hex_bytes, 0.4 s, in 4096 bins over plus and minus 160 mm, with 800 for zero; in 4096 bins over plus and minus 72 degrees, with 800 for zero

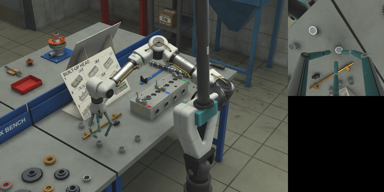R -246 1316 1672, 0 100 0, -97 0 26, 43, tips 0 -28 200, 24 14 199, -24 14 200. Base. Camera 1388, -1 54 84, 100 2 0

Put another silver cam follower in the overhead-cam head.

87882C8807FE7FA7F6C1E800800800800800800800800800800800800
